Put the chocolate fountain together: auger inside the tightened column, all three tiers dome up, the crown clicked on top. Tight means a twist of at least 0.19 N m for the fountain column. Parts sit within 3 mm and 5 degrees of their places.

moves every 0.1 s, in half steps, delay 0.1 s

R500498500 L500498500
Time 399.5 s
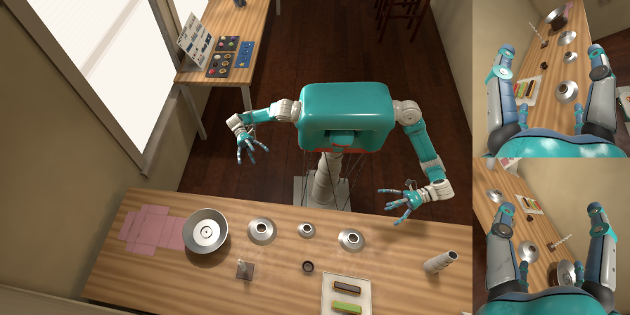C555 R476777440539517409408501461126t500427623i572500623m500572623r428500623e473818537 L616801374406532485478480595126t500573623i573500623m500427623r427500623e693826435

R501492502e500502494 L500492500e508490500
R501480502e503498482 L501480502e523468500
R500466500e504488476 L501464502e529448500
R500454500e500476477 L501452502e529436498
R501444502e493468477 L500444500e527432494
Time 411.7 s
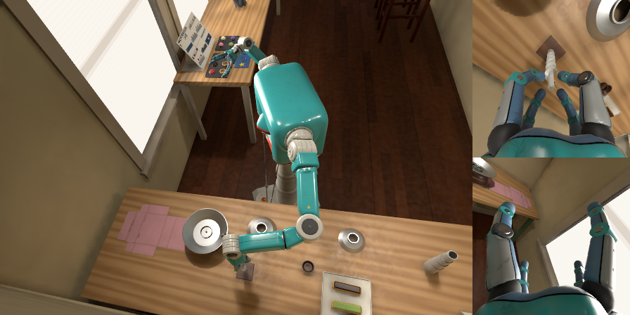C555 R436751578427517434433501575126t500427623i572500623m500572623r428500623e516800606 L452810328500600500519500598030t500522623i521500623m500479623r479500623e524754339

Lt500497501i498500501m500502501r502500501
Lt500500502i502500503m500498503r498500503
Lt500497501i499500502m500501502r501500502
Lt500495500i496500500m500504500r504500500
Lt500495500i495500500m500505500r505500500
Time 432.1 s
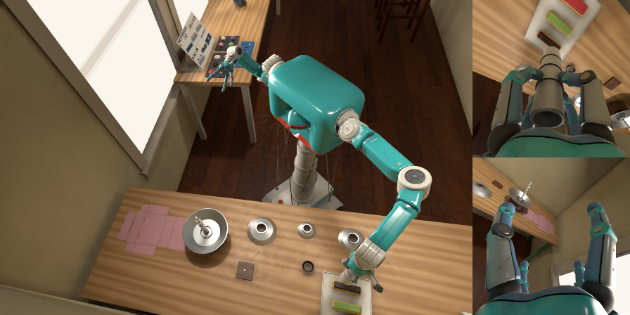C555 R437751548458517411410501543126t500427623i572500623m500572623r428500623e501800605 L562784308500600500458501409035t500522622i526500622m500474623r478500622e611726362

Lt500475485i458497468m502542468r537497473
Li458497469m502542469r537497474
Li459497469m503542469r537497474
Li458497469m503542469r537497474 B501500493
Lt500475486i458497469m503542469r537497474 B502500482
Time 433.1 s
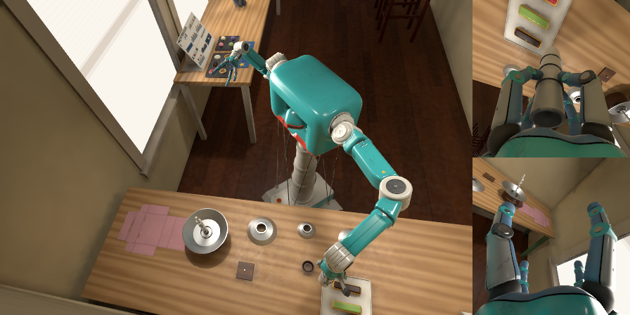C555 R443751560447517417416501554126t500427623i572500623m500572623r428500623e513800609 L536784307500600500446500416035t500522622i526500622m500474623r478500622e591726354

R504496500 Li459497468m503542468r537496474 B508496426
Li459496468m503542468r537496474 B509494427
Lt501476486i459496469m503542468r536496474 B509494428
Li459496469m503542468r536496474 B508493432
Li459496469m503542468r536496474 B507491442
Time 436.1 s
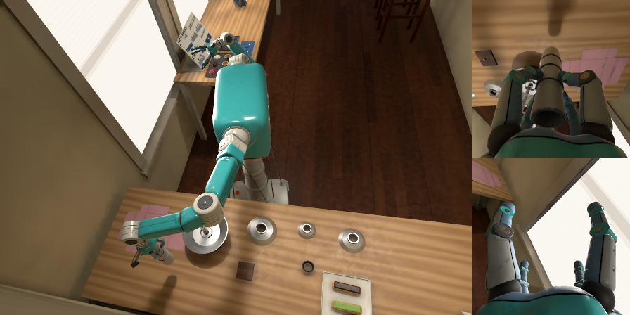C555 R402751603415517451450501587126t500427623i572500623m500572623r428500623e487800614 L367784336500600500413500450035t500523622i526500622m500475623r478500622e438726352

R496498499 Lt501477488i459495469m504542468r535494477 B499500540
L504496499t501477488i459495469m504542468r535494477 B500500549
Lt501477488i459495469m504542467r535494477 B500502556
L502496499t501477488i459495469m504542467r535494477 B500503565
R499496498 Lt501477488i459495469m504542467r535494477 B500503572
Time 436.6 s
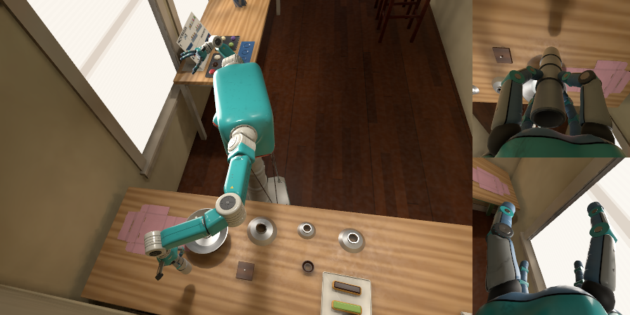C555 R387751593423517439438501578126t500427623i572500623m500572623r428500623e469800617 L393784324500600500422500438035t500523622i526500622m500475623r478500622e460726350

Lt501477488i459495469m504542467r535494477 B501505577
R500498500 Lt501477488i459495469m504542468r535494477 B501507579
L500496500t501477488i459495468m504542467r535494477 B501508582
Lt501477488i459495468m504542467r534494477 B501509583
Lt501477488i459495468m504542467r534494477 B501511579
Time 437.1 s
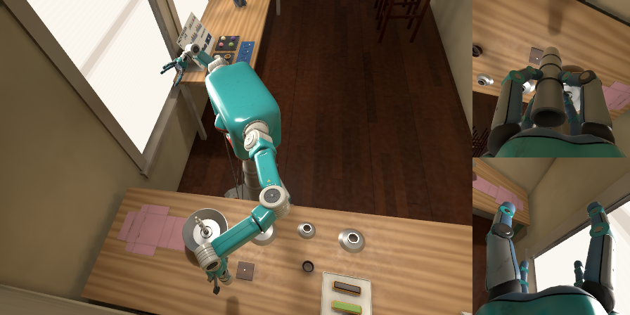C555 R362751569443517420419501558126t500427623i572500623m500572623r428500623e435800615 L442784312500600500442500419035t500523622i526500622m500475623r478500622e500726356

Lt501477488i459495468m504542467r534494477 B501513575
L500496500t501477488i459495468m504542467r534494477 B501515572
Lt501477488i459495468m504542467r534494477 B502516566
Lt501478488i459495468m504542467r534494477 B502517559
Lt501478488i459495468m504542467r534494477 B501518548
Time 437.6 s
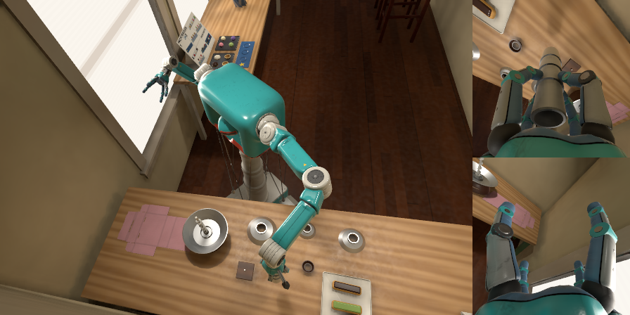C555 R345751538467517407406501533126t500427623i572500623m500572623r428500623e403800602 L494784313500600500467500406035t500523622i526500622m500475622r478500622e537726372

R500498502 Lt501478488i459495468m505542467r534494477 B500519539
L498496500t501478488i459495468m505542467r534494478 B500520532
Lt501478488i459495468m505542467r534493478 B500521525
R500498502 L498496500t501478488i459495468m505542467r534493478 B499522513
L498496500t501478488i459495468m505542467r534493478
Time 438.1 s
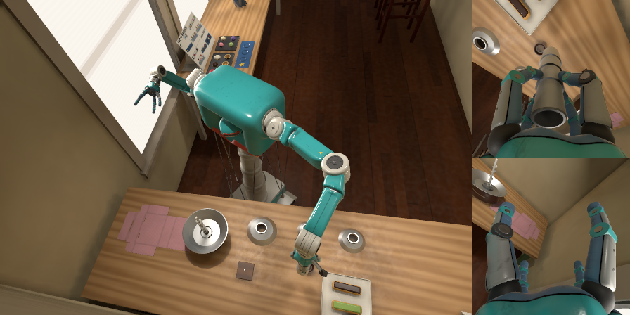C555 R339751520481517403402501519126t500427623i572500623m500572623r428500623e387800592 L519784319500600500481500402035t500523622i526500622m500475622r478500622e553726384

R502496504 L498494502t501478488i459494468m505542467r534493478
Lt501478488i459494468m505542467r534493478
Lt501478488i459494468m505542467r534493478
L500496500t501478488i459494468m505542467r534493478
Lt501478488i459494468m505542467r534493478
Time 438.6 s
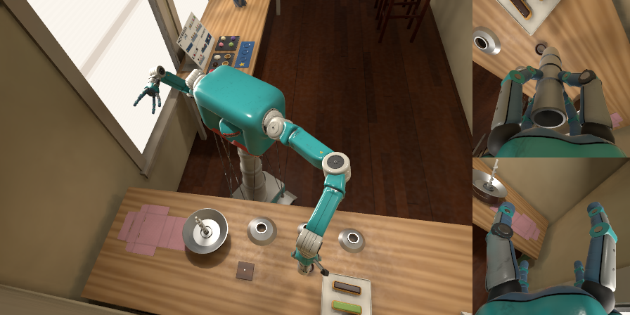C555 R339751520482517403402501519126t500427623i572500623m500572623r428500623e386800592 L519784319500600500481500402035t500523622i526500622m500475622r478500622e554726384

Lt501478488i459494468m505542467r533493478
Lt501478488i459494468m505542467r533493478
Lt501478489i459494468m505542467r533493479
Lt501478489i459494468m505542467r533493479
L494490504500498500500t501478489i459494468m505542467r533493479 B500500500
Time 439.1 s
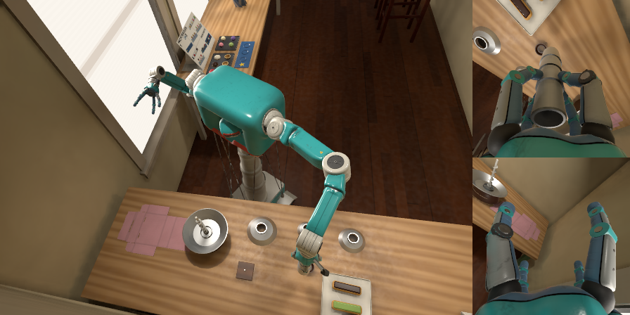C555 R339751520482517403402501519126t500427623i572500623m500572623r428500623e386800592 L520784319500600500481500402035t500523622i526500622m500475622r477500622e554726384

L479476511500492500500t501478489i459494468m505542467r533493479
L459460520500484500500t501478489i459494468m505542467r533493479
L442450531500478500500t501478489i459494468m505542467r533493479
L430446538500474500500t501478489i459494468m505542467r533493479
R500498502 L418450540500472500500t501478489i459494468m505542467r533493479
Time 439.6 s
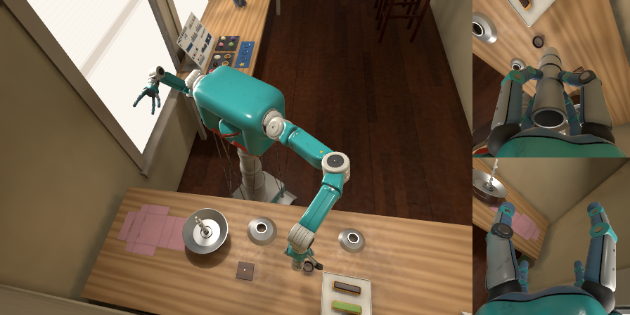C555 R339751519482517403402501518126t500427623i572500623m500572623r428500623e386800591 L511777323500600500492500400035t500523622i526500622m500475622r477500622e553725383

L414454539500472500500t501478489i459494468m505542467r533493479
L412458541500472500500t501478489i459494468m505542467r533493479
L414458541500472500500t501478489i459494468m505542467r533493479
L414462541500472500500t501478489i459494468m505542467r533493480
L412464543500470500500t501478489i459494468m505542467r533492480
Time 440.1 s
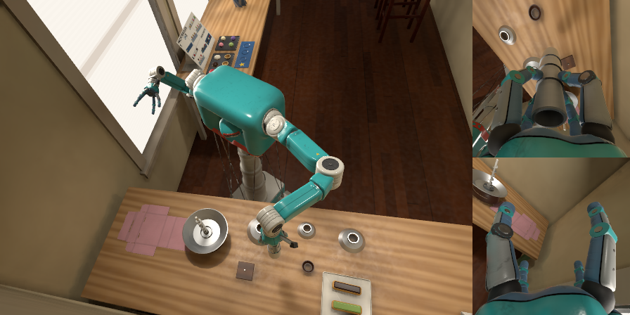C555 R339751520482517403402501519126t500427623i572500623m500572623r428500623e386800592 L488765334500600500519500402035t500523622i526500622m500475622r477500622e545725378

L412466543502470500500t501478489i459494468m505542467r533492480
L410466543502472500500t501478489i459494468m505542467r533492479
L412468543500472500500t501478489i459494468m506542467r533492479e433480482
L412468543500470500500t501478489i459494468m506542467r533492479e433468488
L409468545500470500500t501478489i459494468m506542467r533492479e426466492
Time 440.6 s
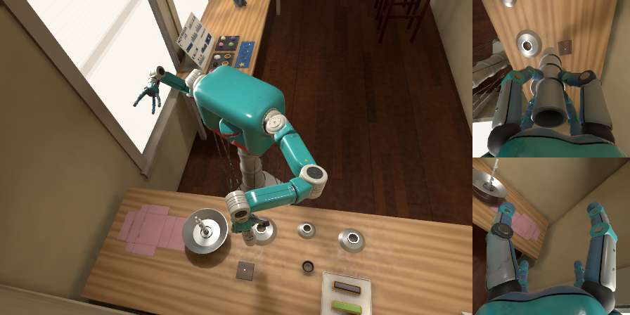C555 R339751520482517403402501519126t500427623i572500623m500572623r428500623e386800592 L463757346500600500545500410035t500523622i525500622m500475622r477500622e528724372

L409472545500472500500t501478489i459494468m506542467r533492479e424470496
L410474543500472500500t501478489i459494468m506542468r533492480e424468502
L410474543500472502500t501478489i459494468m506542467r533492480e420474504
R502496502 L409474545500472502500t501478489i459494468m506542467r533492480e417478508
L409478545500472500500t501478489i459494468m506542467r533492480e415472515
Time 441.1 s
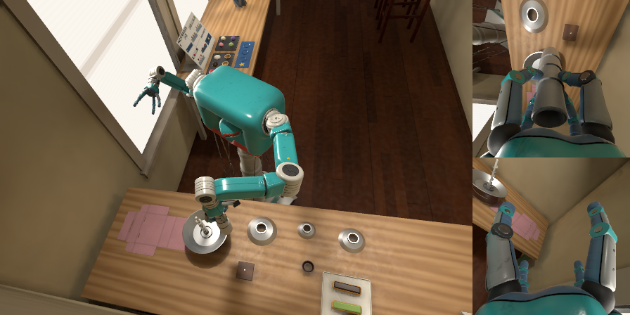C555 R339751520482517403402501519126t500427623i572500623m500572623r428500623e386800592 L437750358500600500567500426035t500523622i525500622m500475622r477500622e506716371

L407482545500470500500t501478489i459494468m506542467r533492480e413470523
L407486545500472502500t501478489i459494468m506542467r533492480
L412492543500474502500t501478489i459494468m506542467r532492480
L426502536500476500500t501479489i459494468m506542467r532492480
L453516525500484500500t501479489i459494468m506542467r532492480
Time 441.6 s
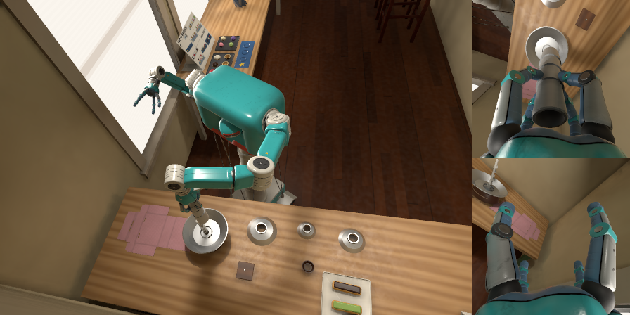C555 R339751520482517403402501519126t500427623i572500623m500572623r428500623e386800592 L412747370500600500585500447035t500523622i525500622m500475622r477500622e483710377

L477520513498492500500t501479489i459494468m506542467r532492480
L494512504t501479489i459494468m506542468r532492480
L500500502500500502500t501479489i459493468m506542467r532492480
Lt501479489i459493468m506542467r532492480
Lt501479489i459493468m506542467r532492480
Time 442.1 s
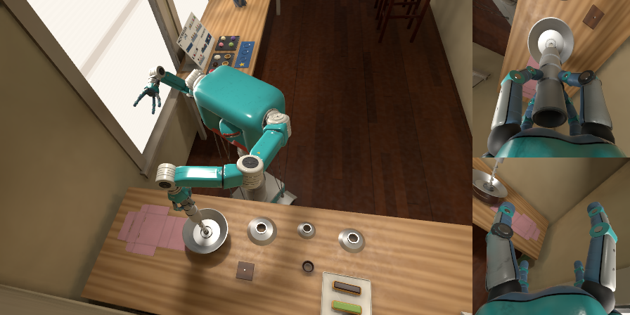C555 R339751520482517403402501519126t500427623i572500623m500572623r428500623e386800592 L405752373500600500589500454035t500523622i525500622m500475622r477500622e476712379

Lt501479489i459493468m506542467r532492480
Lt501479489i459493468m506542467r532492480
Lt501479489i459493468m506542467r532492480
Lt501479489i459493468m506542467r532492480
Lt501479489i459493468m506542467r532491480
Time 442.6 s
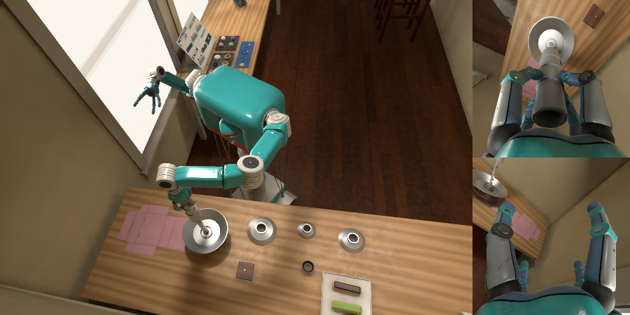C555 R339751520482517403402501519126t500427623i572500623m500572623r428500623e386800592 L405752373500600500589500453035t500523622i525500622m500475622r477500622e476712379

Lt501479489i459493468m506542467r532491480
L502494502t501479489i459493468m506542467r532491480
Lt501479489i459493468m506542467r532491480
Lt501479489i459493468m506542467r532491480
Lt501479489i459493468m506542467r532491480
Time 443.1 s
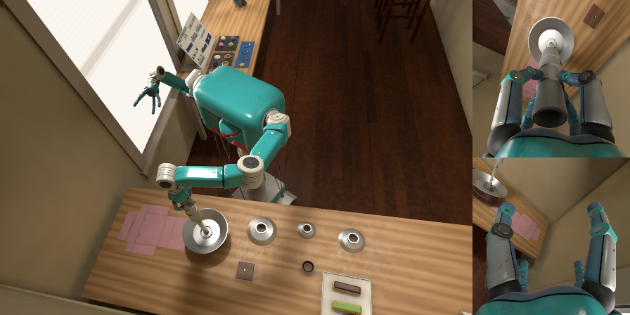C555 R339751520482517403402501519126t500427623i572500623m500572623r428500623e386800592 L405752373500600500589500453035t500523622i525500622m500475622r477500622e476712379

Lt501479489i459493468m506542467r532491480
L504496500t501479489i459493468m506542467r532491480
L504510500t501479489i459493468m506542467r532491480
L502528498t501479490i459493468m506542468r532491481
L500540498t501479490i459493468m506542468r532491481
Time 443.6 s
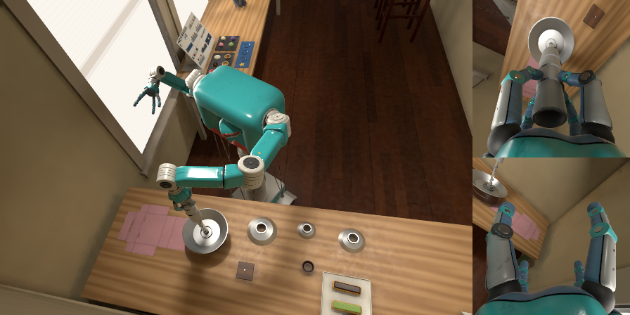C555 R339751520482517403402501519126t500427623i572500623m500572623r428500623e386800592 L405753373500600500589500453035t500523622i525500622m500475622r477500622e477712379

L500544500t501479489i459493467m506542467r532491480
L502552502t501479489i459493468m506542467r532491481
L502560500t501479489i459493468m507542467r532491481
L502564500t501479489i459493468m507542467r532491480
L502566502t501479489i459493468m507542467r532491480
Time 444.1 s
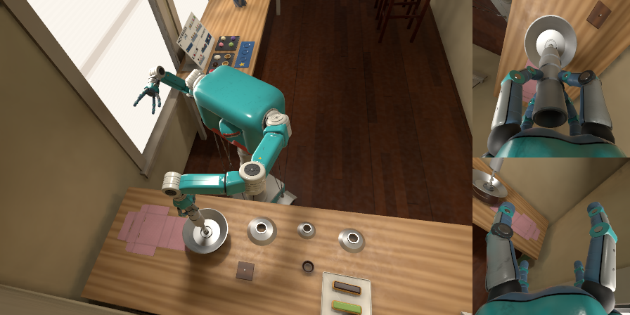C555 R339751520482517403402501519126t500427623i572500623m500572623r428500623e386800592 L405767373500600500588500453035t500523622i525500622m500475622r477500622e478719376

L500564502t501479489i459493468m507542467r532491480
L500566502t501479489i459493468m507542468r531491481
L502566502t501479489i459493468m507542468r531491481
L502564500t501479489i459493468m507542467r531491481
L502558500t501479489i459493468m507542467r531491481
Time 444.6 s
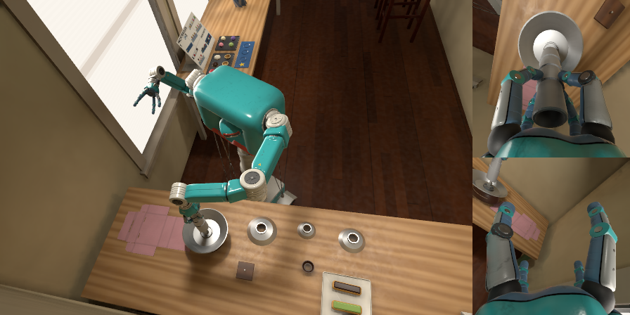C555 R339751520482517403402501519126t500427623i572500623m500572623r428500623e386800592 L405787373500600500588500453035t500523622i525500622m500475622r477500622e478729374

L500550500t501479489i459493468m507542467r531491481
L500536502t501479490i459493468m507542468r531491481
L502522502t501479489i459493468m507542468r531491481
L502516502t501479489i459493468m507542467r531491481
L502516502t501479489i459493468m507542467r531491481
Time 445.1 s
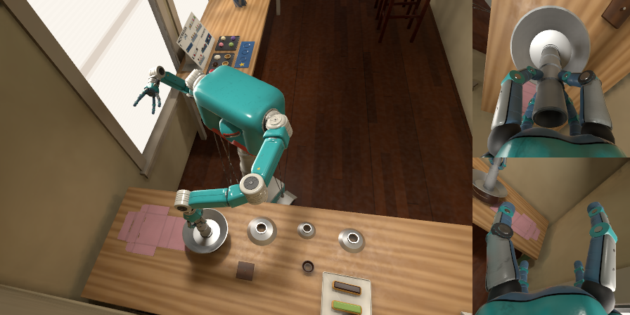C555 R339751520482517403402501519126t500427623i572500623m500572623r428500623e386800592 L405800373500600500588500453035t500523622i525500622m500475622r477500622e477736374

L500508500t501479489i459493468m507542467r531491481
R500498500 Lt501479489i459493468m507541468r531490481
Lt501479489i459493468m507541468r531490481
Lt501479489i459493468m507541468r531490481
Lt501480491i460492470m507540470r529490483
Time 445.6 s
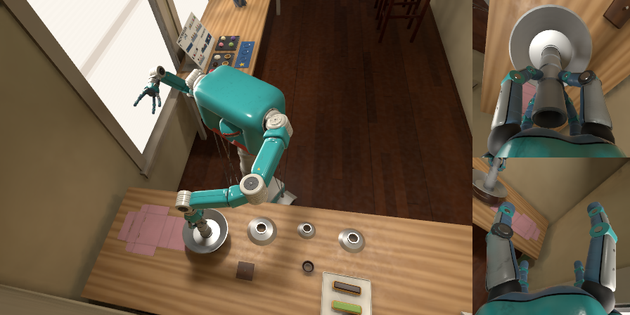C555 R339751520482517403402501519126t500427623i572500623m500572623r428500623e386800592 L405802373499600500588500453035t500523622i525500622m500475622r477500622e477737374

L500504500500520498500t501482492i461492472m508539472r527490485
L500504500500548498500t501483492i462492473m508538473r526490486
L500504498500578500500t501484493i463492475m508537475r524489487
L500504498502600500500t501484493i464492476m508536476r524489488
L500504498502610500500t501485493i464492476m508536476r523489488
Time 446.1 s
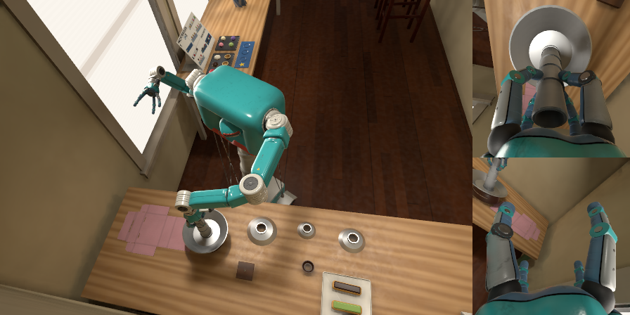C555 R339751520482517403402501519126t500427623i572500623m500572623r428500623e386800592 L405802373500600500568500427035t500524623i525500622m500475622r477500622e477737374

L500504500500610500500t501485494i465492477m509535477r523489489
L500504500500612500500t501485493i465492477m509535477r523490488
L500504500500612500500t501485493i465492477m509535477r523490488
L500504500500610500500t501485494i465492478m509535478r522490489
L500504500500612500500t501485494i466492478m509535478r522490489
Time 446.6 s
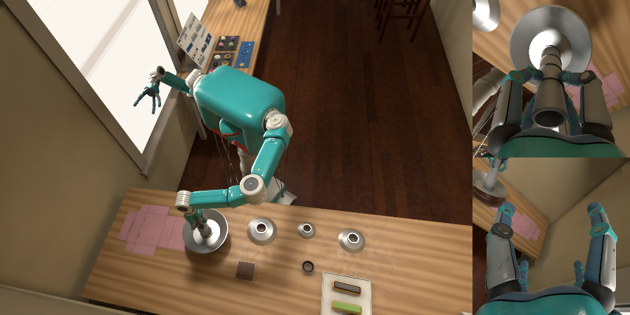C555 R339751520482517403402501519126t500427623i572500623m500572623r428500623e386800592 L405802373500600500471500404035t500524623i525500622m500475622r477500622e477738374

L502504498500612500500t501485494i466492478m509535478r522490489
L502502498500610500500t501485494i466492478m509535478r522490489
L502502498500612498500t501485493i466492478m509535478r523490489
L502502498500612498500t501485493i466492478m509535478r523490489
L502500498500612500500t501485493i466492478m509535478r523490489
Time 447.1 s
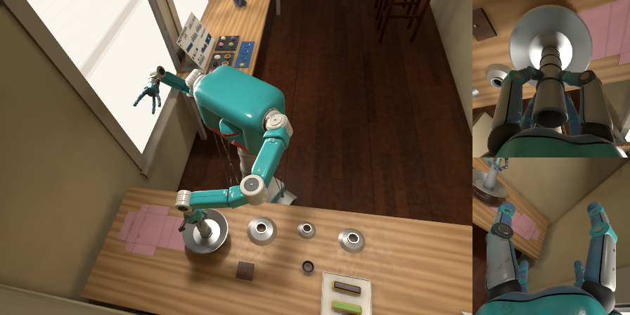C555 R339751520482517403402501519126t500427623i572500623m500572623r428500623e386800592 L405803374500600500403500477036t500524623i525500622m500475622r476500622e477739374

L502500498500612500500t501485493i466492478m509535478r523490489
L502498498500612500500t501485493i466492478m509534478r523490489
L502498498500612500500t501485493i466492478m509534478r523490489
L502498498500612500500t501485493i466492478m509534478r523490489
L502496498500612500500t501485493i466492478m509534478r523490489
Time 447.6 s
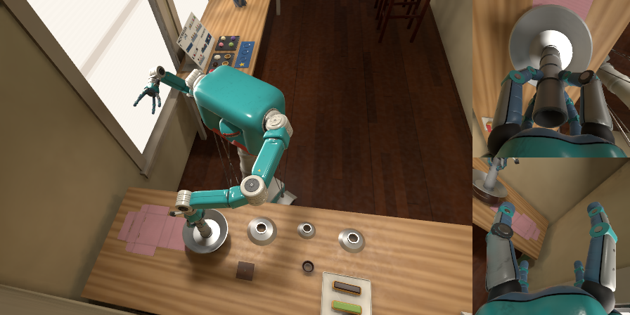C555 R339751520482517403402501519126t500427623i572500623m500572623r428500623e386800592 L405803374500600500431500573036t500524623i525500622m500475622r476500622e477739374

L500496498500612500500t501485493i466492478m509534478r523490489
L500496498500610500500t501485493i466492478m509534478r523490489
L500496498500610500500t501484493i466492478m508535477r523490489
L502498498500612500500t501484493i466492477m508536475r523490488
L502498498500610500500t501484493i466492478m508536476r523490489
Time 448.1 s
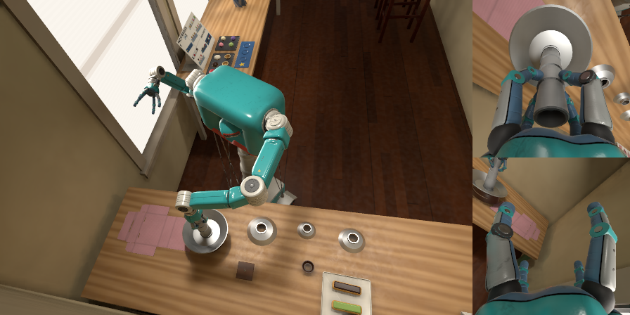C555 R339751520482517403402501519126t500427623i572500623m500572623r428500623e386800592 L405803374500600500529500596036t500524623i525500622m500476622r476500623e477740374

L502496498500610500500t501484493i466492479m508535478r523490489
L502496498500604500500t501484493i467492479m508534478r523490489
R502496500 L502498498500588502500t501486494i470493482m507531482r520492490
L500498498500556502500t500494498i486497495m503514495r509497497
L500498500500522500500t500501500i500500501m500500501r499500500
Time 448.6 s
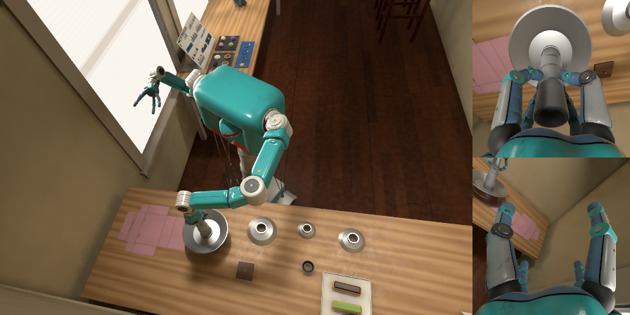C555 R339751520482517403402501519126t500427623i572500623m500572623r428500623e386800592 L405803373500600500595500530036t500524623i525500622m500476622r476500623e477740374

Lt500502500i501500500m500498500r498500500
L500498500500496500500t500503500i502500500m500498500r497500500
L500498500500466500500t500504500i503500499m500497499r496500500
L500498500500426500500t500505500i504500500m500495500r495500500
L500498502500406500500i504500500m500496500
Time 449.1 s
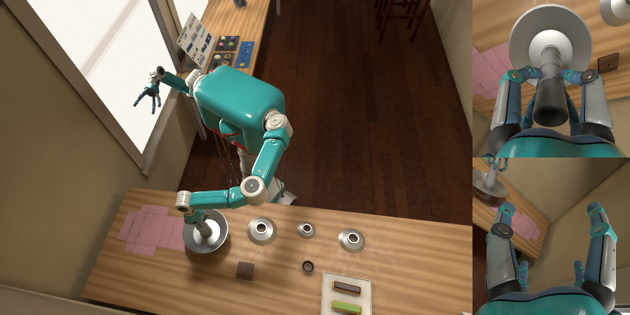C555 R339751520482517403402501519126t500427623i572500623m500572623r428500623e386800592 L405803373500600500595500531042t500528623i529500623m500473623r473500623e477740374

L500496502500400500500t500497500i499500501m500501501r502500500
L502496502500400500500t500495500i496500500m500504500r504500500e498490500
L502496500500402500500i496500500m500504500
L502496500500432500500t500495500i495500500m500505500r504500500
Lt500500499i495500500m500504500r504500500
